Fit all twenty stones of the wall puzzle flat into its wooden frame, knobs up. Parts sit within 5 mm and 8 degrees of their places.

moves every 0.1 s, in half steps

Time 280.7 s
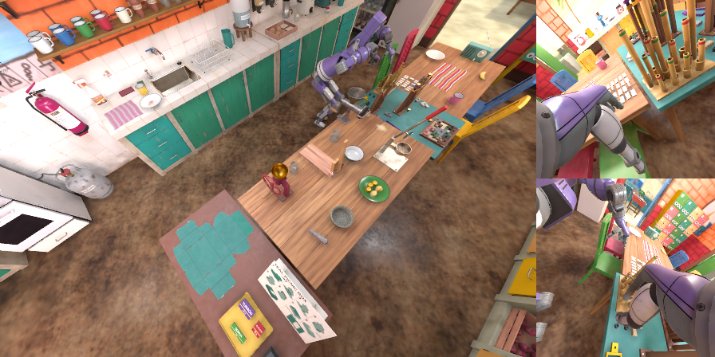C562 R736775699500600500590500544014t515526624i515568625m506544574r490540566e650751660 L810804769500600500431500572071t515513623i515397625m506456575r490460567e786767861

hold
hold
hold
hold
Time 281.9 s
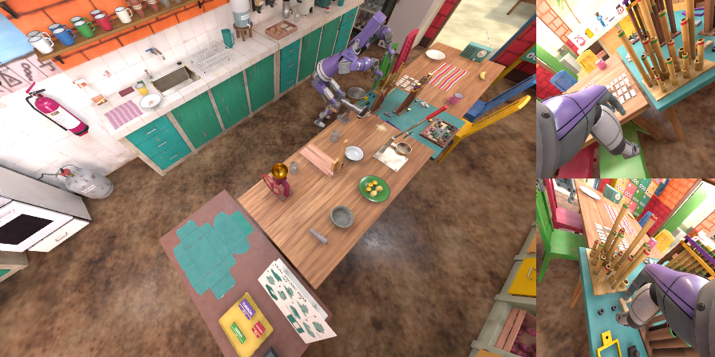C562 R753802680500600501600500499014t515526624i515568625m506544574r490540566e657750657 L809804769500600501431500572041t515491625i515415625m506456575r490460567e786766861

R575592436499542499500e589468491 Lt500489500i500513500
R585586443499534499500e607476489 Lt500491500i500512500
R594574454499522499500 Lt500492500i500504500
R593556470499510499500 Lt500492500i500504500
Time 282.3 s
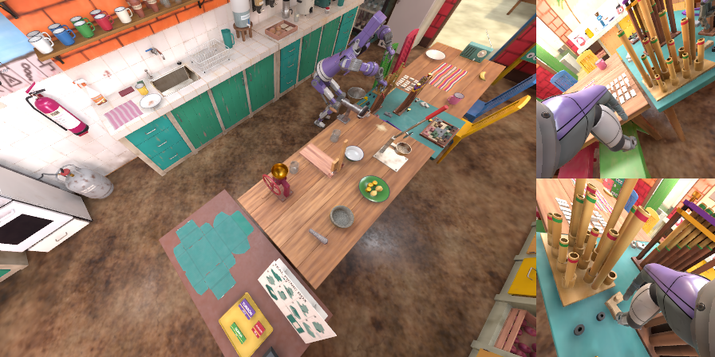C562 R770820669499600501597501475014t515526624i515568625m506544574r490540566e678745656 L809804769500600501431500572021t515479625i515429625m506456574r490460567e786766861

R573546481 Lt500497500i500504500
R545536490 Li500502500
R521522495 Lt500496499i500505499m500500499r500500499
Lt500498500i500501500m501500500
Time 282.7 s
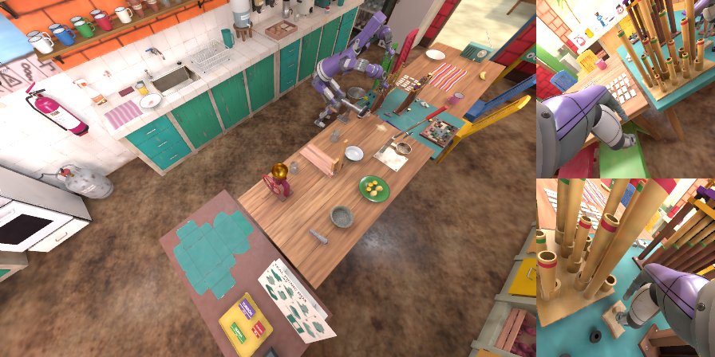C562 R781828666499600500596501474014t515526624i515568625m506544574r490540566e692746656 L809804769500600501431500572015t515474624i516432625m506456574r490460566e786766861

R503500500 Lt500496499i500504499m500500499
Lt501493498i501507498m500500498r500499498
R500502500 Lt500499500i499500500m499500500r501500500
R500510500 Lt500503501m500500501r500500501
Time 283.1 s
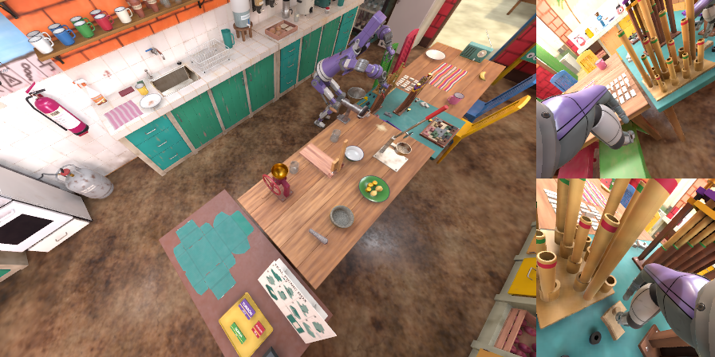C562 R781828666500600500597500474014t515526624i515568625m506544574r490540566e692746656 L809804769500600500431500572009t516470623i516436624m506457573r490460565e786766861

R500518500
R500524500
R500526500 Lt500501500
R500524500
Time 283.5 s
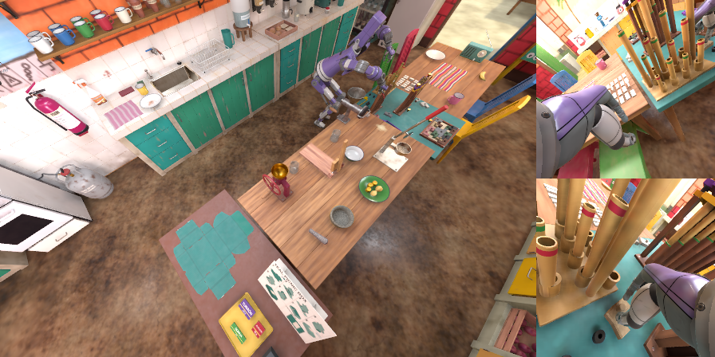C562 R781833666500600500597500474014t515526624i515568625m506544574r490540566e694749655 L809804769500600500431500572014t515474624i515433625m506456574r490460566e786766861

R500518500
hold
hold
hold
Rt500504500i500495500
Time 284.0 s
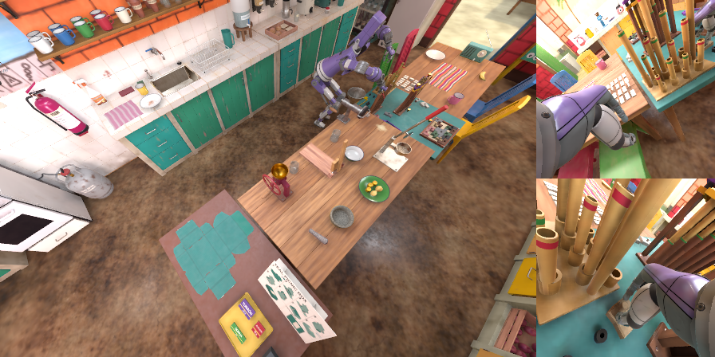C562 R781835666500600500597500474014t515526624i515568625m506544574r490540566e694750654 L809804769500600500431500572014t515474624i515433625m506456574r490460566e786766861

hold
Ri500495500
Rt500503500i500494500
Rt500503500i500495500
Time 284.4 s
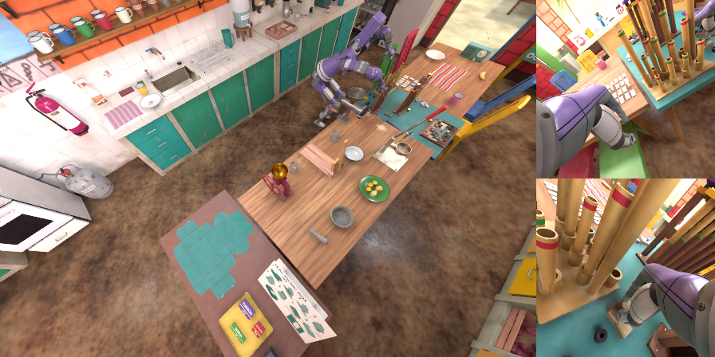C562 R781835666500600500597500474007t515531624i515561626m506544574r490540566e694750654 L809804769500600500431500572014t515474624i515433625m506456574r490460566e786766861

Rt500503500i501494500
Rt500503501i501494500
Rt500501500i500497499
Rt501506498i501493497m500500498r500500498
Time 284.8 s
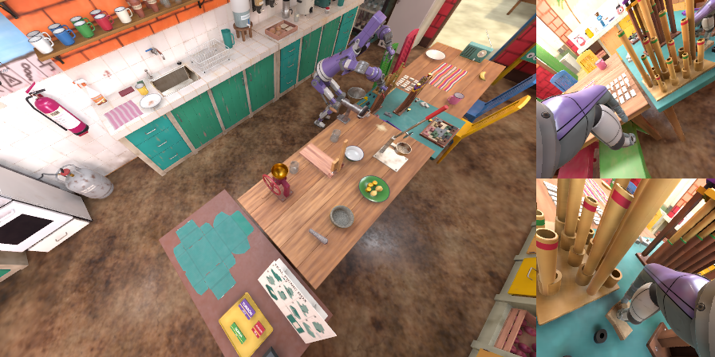C562 R781835666500600500596500474004t515531625i516558626m506544574r490540566e694750654 L809804769500600500431500572014t515474624i515433625m506456574r490460566e786766861

R500502500t502512496i502489495m500500497r500500497
Rt502513495i502488495
Rt501513496i502488496m500500497r500500497
Rm500500497r500500497
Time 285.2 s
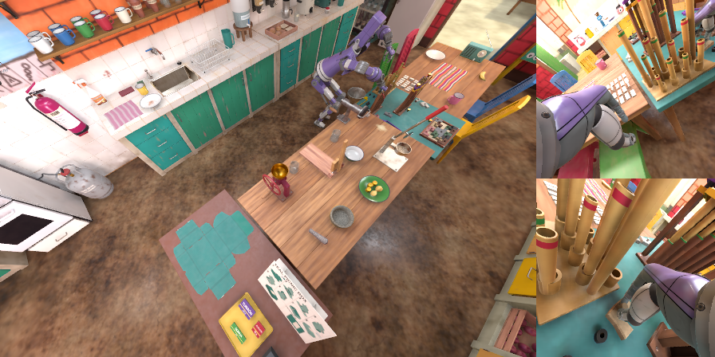C562 R781835666500600500596500474003t515533624i516557625m506544571r490540563e694750654 L809804769500600500431500572014t515474624i515433625m506456574r490460566e786766861

Rm500500497
Rt501509498i501492498m500500497r500500497
R500486500t501505499i501495499m500500497
R500462500m500500497r500501498
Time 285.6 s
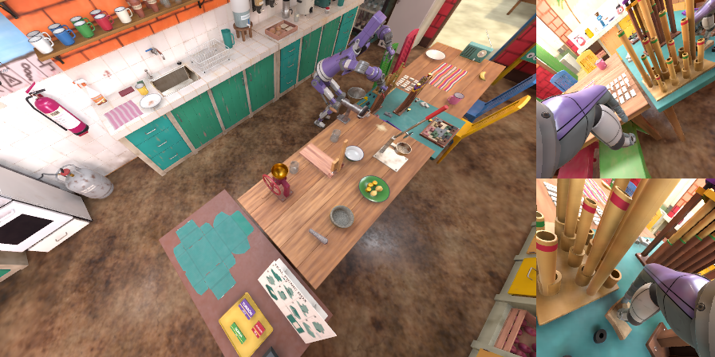C562 R781833666500600500596500474004t515532624i516557626m507544567r490541559e694749655 L809805769500600501431499572014t515474624i515433625m506456574r490460566e786766861

R486436503t501506498i501494498
R458420509r500501499
R427416519500502500500t501508498i501493498m500500499r500501499
R406422529500504500500t501509497i501492497m500500498
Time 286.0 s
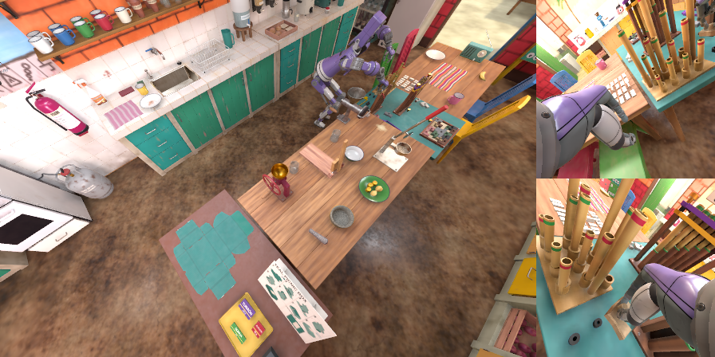C562 R770817669501600500596499473004t515532624i516557626m507544566r490542558e681743657 L809804769500600500431500572014t515474624i515433625m506456574r490460566e786766861

R400422538500508500500t501510497i501491497r500501498
R409412543500512503500t501511497i501490496m500501498
R423406546500514503500t502513497i502489496
R437408542500514503500t502513496
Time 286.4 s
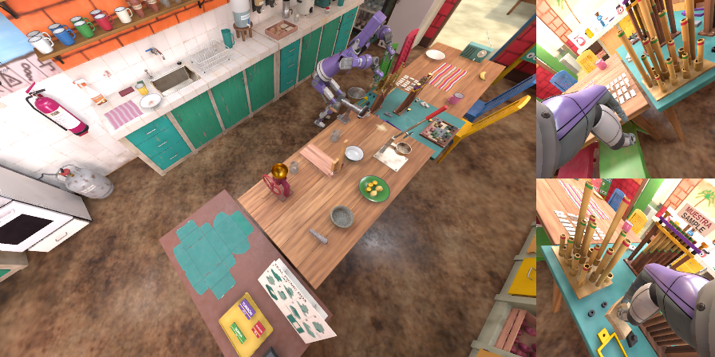C562 R753799677501600500594499465003t515533624i516557625m507545564r490543556e660743660 L809804769500600500431500572014t515474624i515433625m506456574r490460566e786766861

R450422535501512501500i502488496m500500499
R465442525501510501500
R481464515
hold
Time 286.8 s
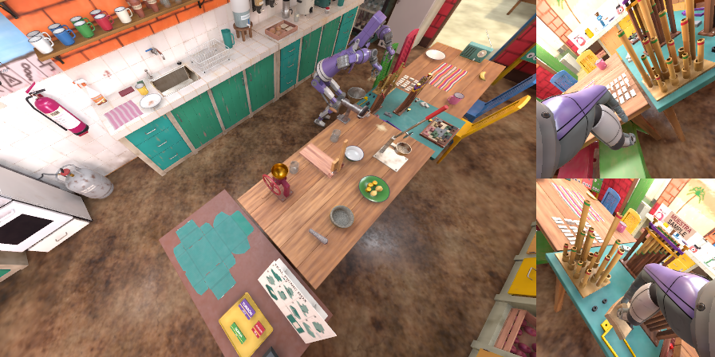C562 R746789682501600500592499460003t515533624i516557626m507545563r490543556e652741664 L809804769500600500431500572014t515474624i515433625m506456574r490460566e786766861

R499496501
hold
hold
B498499496
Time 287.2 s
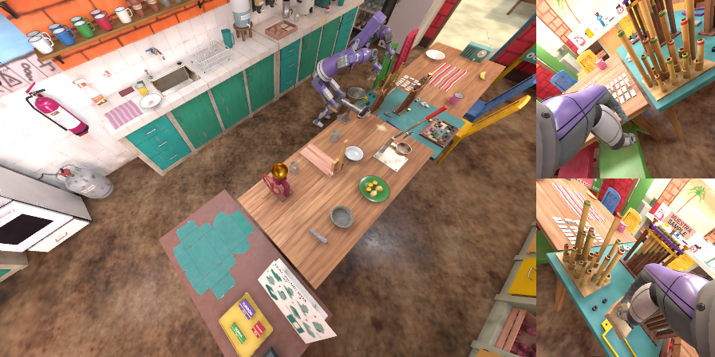C562 R746788682500600500591500460003t515533624i516557626m507545563r490543556e652741664 L809804769500600500431500572014t515474624i515433625m506456574r490460566e786766861

R500500500500502500500 B492496483
B483491466
B475487450
B469485439
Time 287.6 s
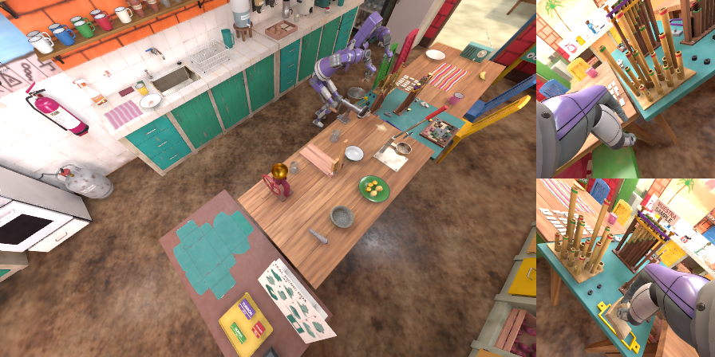C562 R726788676500600500586500449003t515533624i516557626m507545563r490543556e636741668 L799805756500600501439499580014t515474624i515433625m506456574r490460566e786766853

B465484432
B466485433
B469486438
B475488449
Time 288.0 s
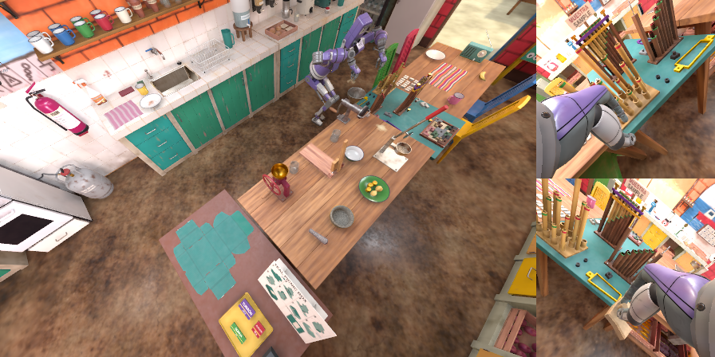C562 R691788673501600500575500434003t515533624i516557626m507545563r490543556e600741683 L777804738500600501456499590014t515474624i515433625m506456574r490460566e783766834

B481491462
B490495480
B499497491
B505493489
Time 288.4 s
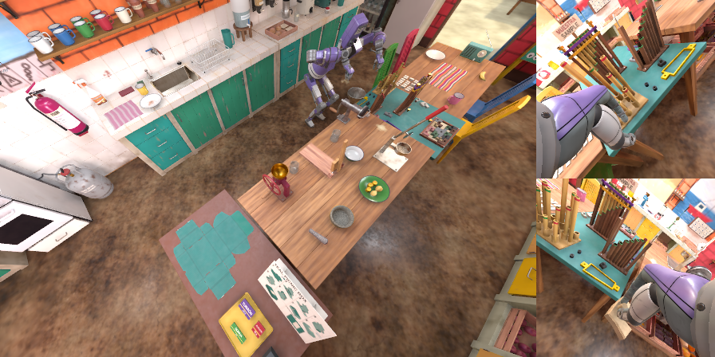C562 R680788673501600500571500429003t515533624i516557626m507545563r490543556e587741690 L770804732500600500461500592014t515474624i515433625m506456574r490460566e781766827

R503500497 B509486477
B511479465
B513473454
B515468447
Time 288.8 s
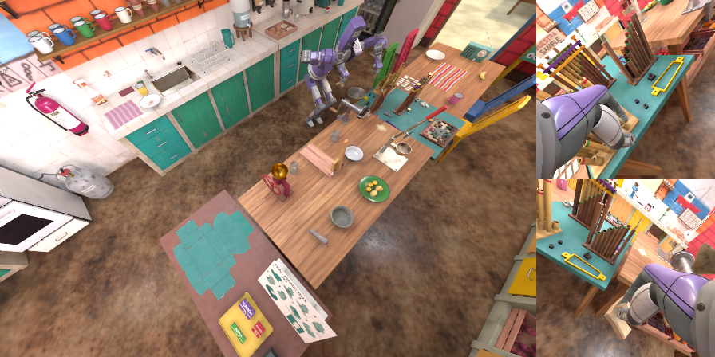C562 R663788662500600500562500422003t515533624i516557626m507545563r490543556e575741689 L759804710500600500472500596014t515474624i515433625m506456574r490460566e781766807

B516465442
B517464440
B516465442
B516468445
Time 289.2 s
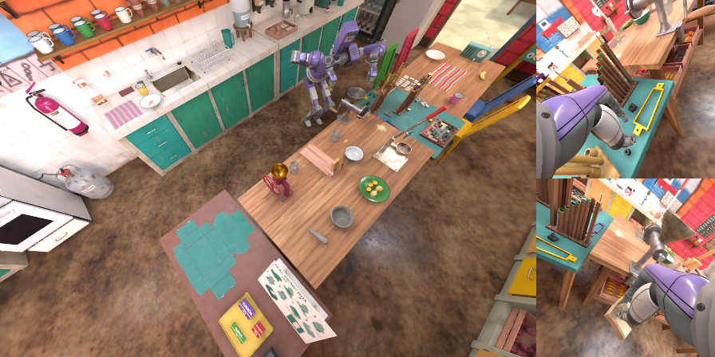C562 R633788648501600500548500412003t515533624i516557626m507545563r490543556e551741690 L736805679500600501489499599014t515474624i515433625m506456574r490460566e775766771

B514471450
B512475458
B509482470
B506489481
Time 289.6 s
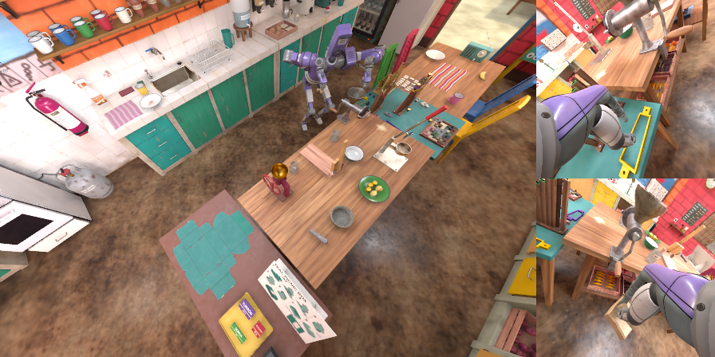C562 R613788642501600500538500407003t515533624i516557626m507545563r490543556e534741694 L719804661500600501500499600014t515474624i515433625m506456574r490460566e766766746

hold
hold
hold
hold
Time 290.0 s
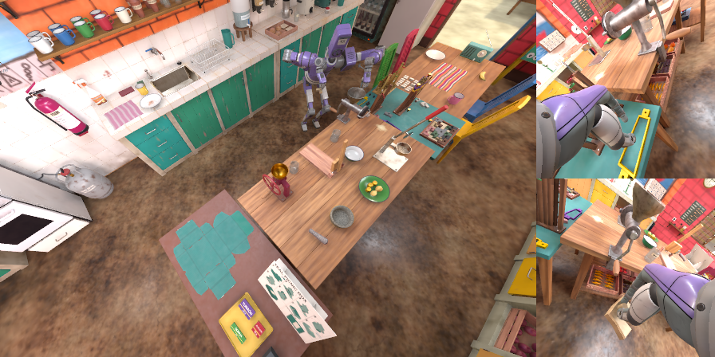C562 R612788642500600500537500407003t515533624i516557626m507545563r490543556e533741695 L718804661500600500500500600014t515474624i515433625m506456574r490460566e765766743

hold
hold
hold
L515510493500490500500
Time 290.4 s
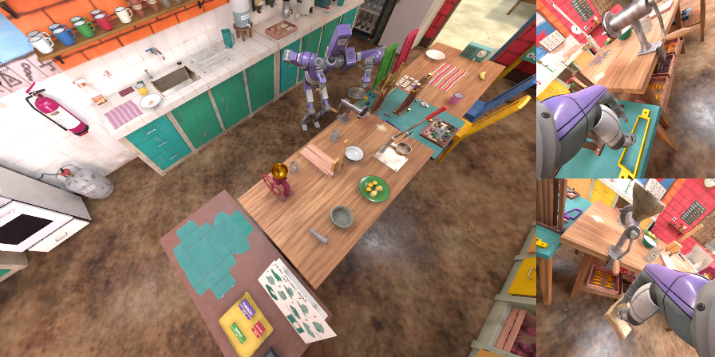C562 R612788642500600500537500407003t515533624i516557626m507545563r490543556e533741695 L718805661500600500500500600014t515474624i515433625m506456574r490460566e765766743

L531522482500480500500
L549536472500466500500
L564548465500456500500
L575554459500450500500
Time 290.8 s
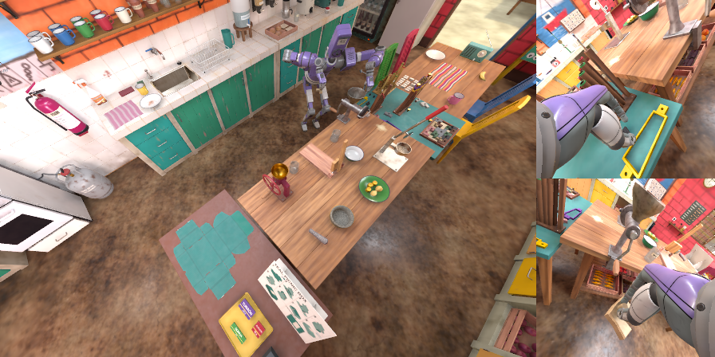C562 R612788642500600500537500407003t515533624i516557626m507545563r490543556e533741695 L730813654500600501474499596014t515474624i515433625m506456574r490460566e766767742

L577556457499450499500
L570554462499452499500
L559550468499460499500
L542544476499472499500
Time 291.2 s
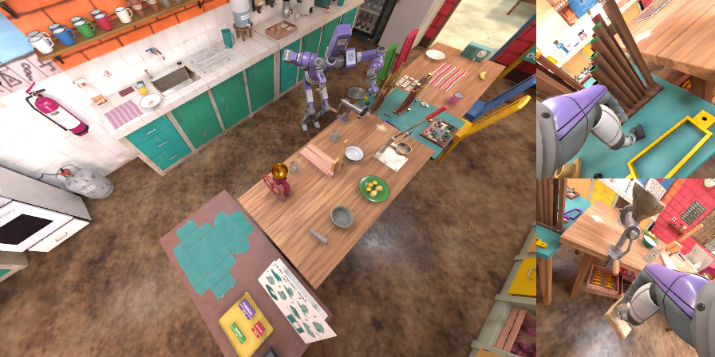C562 R612788642500600500537500407003t515533624i516557626m507545563r490543556e533741695 L744824647500600500445500583014t515474624i515433625m506456574r490460566e765766735

L525536485499482499500
L511520494
hold
L500500500
L500500500500500500500
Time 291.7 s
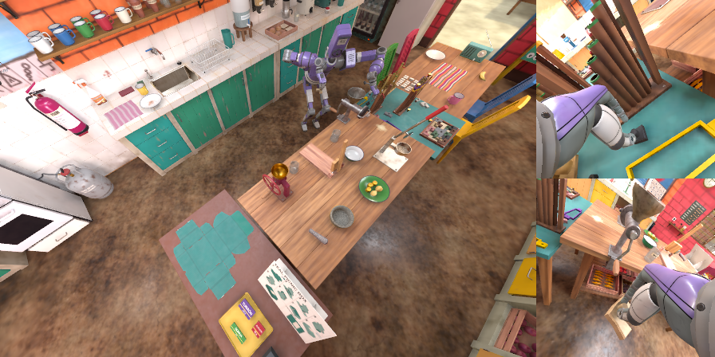C562 R612788642500600500537500407003t515533624i516557626m507545563r490543556e533741695 L746828646500600500440500580014t515474624i515433625m506456574r490460566e765766733

L500502500
L501510501
L501518501
L501526501
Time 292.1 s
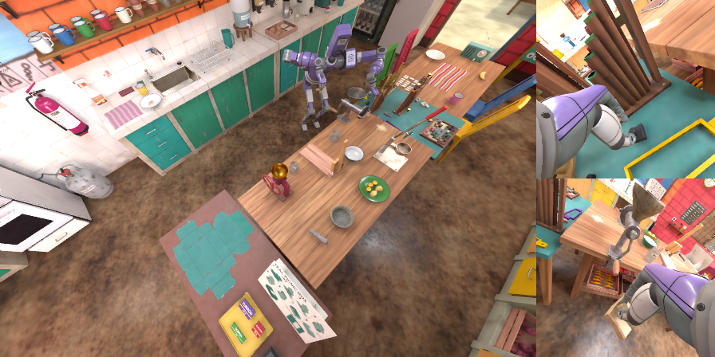C562 R612788642500600500537500407003t515533624i516557626m507545563r490543556e533741695 L746830646500600500440500580014t515474624i515433625m506456574r490460566e765767733

L500528500
L500524500
L500516500
L500510500
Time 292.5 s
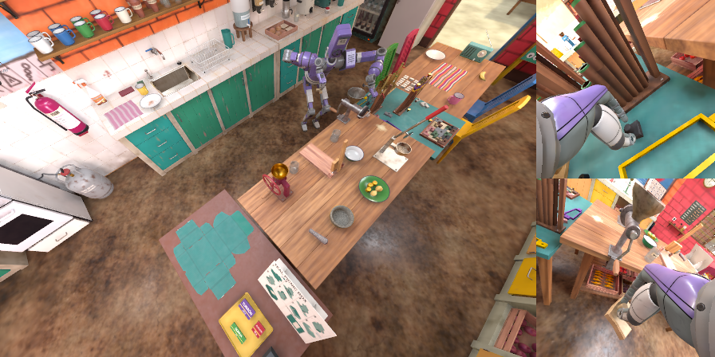C562 R612788642500600500537500407003t515533624i516557626m507545563r490543556e533741695 L746835646500600500440500580014t515474624i515433625m506456574r490460566e765768732

hold
hold
Lt500497500i500502500
Lt500495500i500504500
Lt500495500
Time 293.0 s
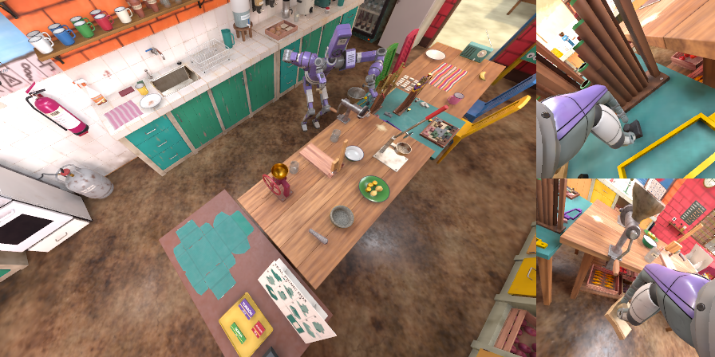C562 R612788642500600500537500407003t515533624i516557626m507545563r490543556e533741695 L746835646500600500440500580010t515471624i515435625m506456574r490460566e765768731

Lt500495500i501504500
Lt500496500i501504500
Lt500496500i501504500
Lt500496500i500504500
